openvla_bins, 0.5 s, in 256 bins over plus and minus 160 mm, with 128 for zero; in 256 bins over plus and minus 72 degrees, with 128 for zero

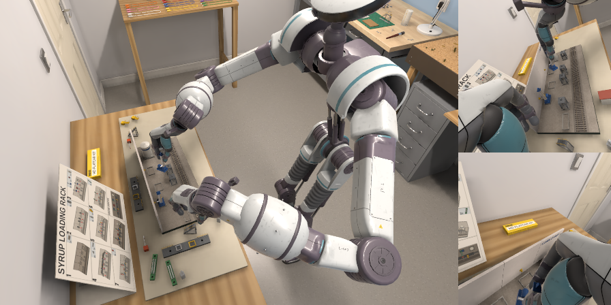R -268 16 1235, -9 84 54, -79 -39 47, 0, tips 21 43 153, 24 71 155, 9 55 79. L -122 200 1008, 1 68 74, 80 44 -41, 51, tips 22 -22 153, 30 -93 155, 6 -93 155. Base. Camera 1958, -1 -68 -74

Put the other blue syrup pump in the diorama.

94 117 147 125 159 164 0 128 128 128 128 128 128 128 128 128 128 128 128 128 128 128 109 128 128 128 128 128 128 128 128 128 128 128 128
